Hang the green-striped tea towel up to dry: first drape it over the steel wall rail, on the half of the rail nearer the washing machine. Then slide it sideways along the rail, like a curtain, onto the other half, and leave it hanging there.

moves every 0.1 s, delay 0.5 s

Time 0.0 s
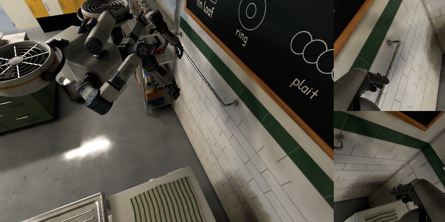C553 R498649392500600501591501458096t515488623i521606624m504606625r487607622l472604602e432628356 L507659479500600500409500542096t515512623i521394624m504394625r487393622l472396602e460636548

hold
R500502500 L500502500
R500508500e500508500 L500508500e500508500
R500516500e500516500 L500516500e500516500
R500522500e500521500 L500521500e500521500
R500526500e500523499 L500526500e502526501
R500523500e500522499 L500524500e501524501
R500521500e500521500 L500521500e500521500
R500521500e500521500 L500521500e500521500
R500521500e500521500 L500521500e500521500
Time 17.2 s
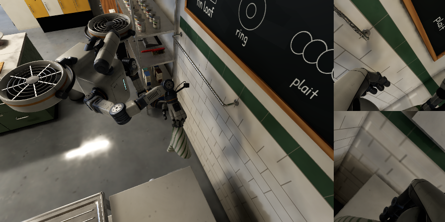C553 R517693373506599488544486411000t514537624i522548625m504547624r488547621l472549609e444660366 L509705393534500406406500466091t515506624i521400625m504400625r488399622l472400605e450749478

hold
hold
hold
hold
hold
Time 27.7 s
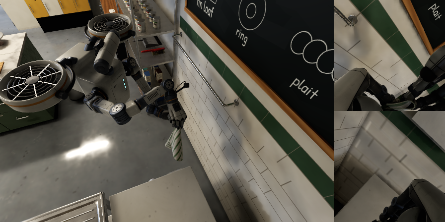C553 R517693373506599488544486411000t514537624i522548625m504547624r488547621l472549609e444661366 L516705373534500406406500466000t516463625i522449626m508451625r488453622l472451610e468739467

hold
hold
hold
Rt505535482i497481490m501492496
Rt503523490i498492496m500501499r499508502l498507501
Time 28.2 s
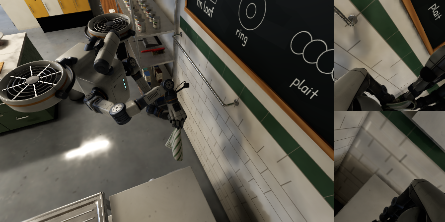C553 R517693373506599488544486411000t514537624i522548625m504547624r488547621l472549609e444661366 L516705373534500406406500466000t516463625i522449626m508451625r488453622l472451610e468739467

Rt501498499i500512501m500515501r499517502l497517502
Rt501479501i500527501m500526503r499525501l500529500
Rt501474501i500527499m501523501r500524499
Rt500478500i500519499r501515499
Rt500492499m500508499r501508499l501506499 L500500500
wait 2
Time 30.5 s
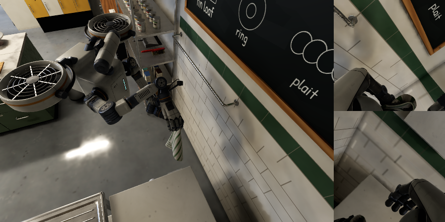C553 R506685367507599487546485413047t515515624i521578625m504578626r487578622l472580609e433653359 L516705374534500406406500466000t516463625i522449626m508451625r488453622l472451610e468739467

R457508471500497501500 L515474541500495500500e511493517
R457509472500497501500 L515473542500495500500e509494516
R462507475499497500500 L515473543500494500500e511491516
R470506480 L515472541500494500500e514488516
R478504486500499500500 L515470540499494500500e515485514
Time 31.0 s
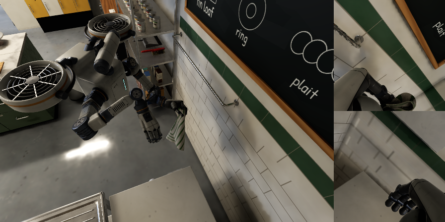C553 R481688352509599486551483416047t515515624i521578625m504578626r487578622l472580609e407659344 L523694391540500408408500460000t516463625i522449626m508451625r488453622l472451610e476736477

R486503491 L513468538499495500500
R493502495 L512466537500495500500
R497501498500500501500 L512464536501494500500
R500500500 L511463534500493500500e518474506
L510460533500493500500e519470505
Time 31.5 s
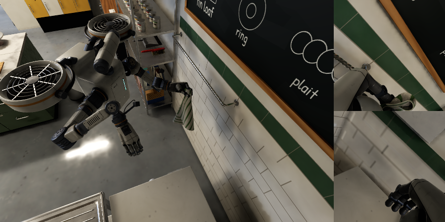C553 R460691338510598486555482419047t515515624i521578625m504578626r487578622l472580609e382672340 L532679414549500413413500451000t516463625i522449626m508451625r488453622l472451610e483731486

L509460530500494500500e517468502
L508458528500494500500e516466502
L507455527500493499500
L506455526500493499500
L507455525500494500500
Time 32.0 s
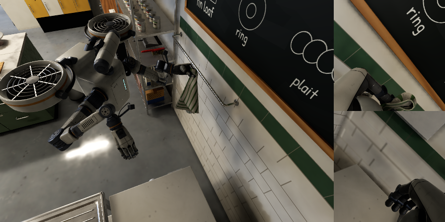C553 R456692336510598486556483419047t515515624i521578625m504578626r487578622l472580609e378675340 L540660434558500419419500442000t516463625i522449626m508451625r488453622l472451610e492720491

L510456526500494500500
L513457527500494500500
Re501500500 L517458527500494500500e501463506
L524463527500495500500
L531470527499496499500
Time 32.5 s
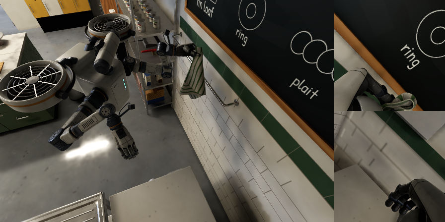C553 R456692336510599486556483419047t515515624i521578625m504578626r487578622l472580609e378675340 L545636450568500426426500432000t516463625i522449626m508451625r488453622l472451610e500700491

L540481524499497499500
L544491520
L542497517
L535500514500499499500
L526500510
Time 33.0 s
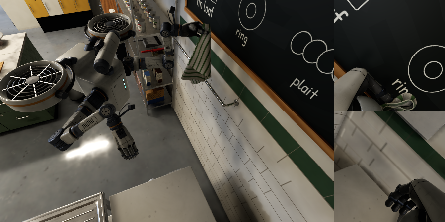C553 R456692336510599486556483419047t515515624i521578625m504578626r487578622l472580609e378675340 L554613465575501434434500425000t516463625i522449626m508451625r488453622l472451610e502680492

L518500506
L509500502
hold
hold
hold
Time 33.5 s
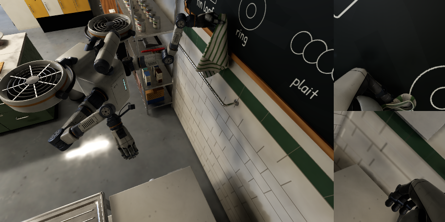C553 R456692336510599486556483419047t515515624i521578625m504578626r487578622l472580609e378675340 L575608476576500436436500424000t516463625i522449626m508451625r488453622l472451610e501673494

hold
hold
hold
hold
hold
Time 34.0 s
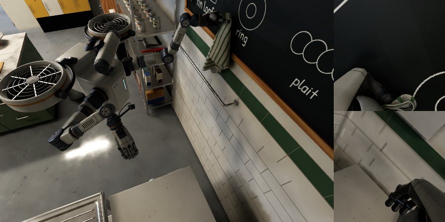C553 R456692336510599486556483419047t515515624i521578625m504578626r487578622l472580609e378675340 L580608478577499436436500423000t516463625i522449626m508451625r488453622l472451610e501671494

hold
hold
hold
hold
hold
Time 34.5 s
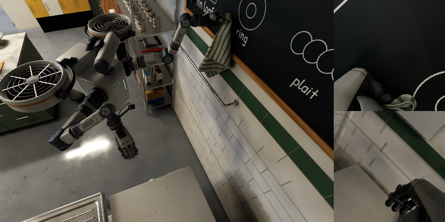C553 R456692336510599486556483419047t515515624i521578625m504578626r487578622l472580609e378675340 L580608478577499436436500423000t516463625i522449626m508451625r488453622l472451610e501671494

hold
L500502500
L500511500
L500522500500500501500
L501535500e502532512
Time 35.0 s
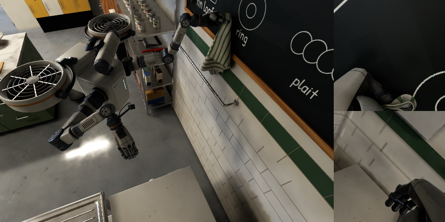C553 R456692336510599486556483419047t515515624i521578625m504578626r487578622l472580609e378675340 L580608478577499436436500423000t516463625i522449626m508451625r488453622l472451610e501671494

L501543499
R500500500 L501546500
L501548500
L499546499
L497548499
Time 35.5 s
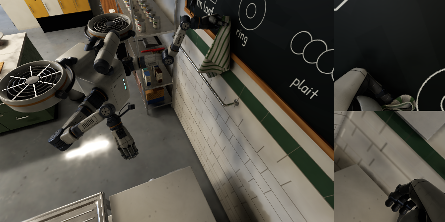C553 R456692336510599486556483419047t515515624i521578625m504578626r487578622l472580609e378675340 L580613477577500436436500423000t516463625i522449626m508451625r488453622l472451610e501676495

L495547499e485538513
L494547498e483536513
L493545497e481535510
L490546496500501499500e477536510
L484540495502503495500
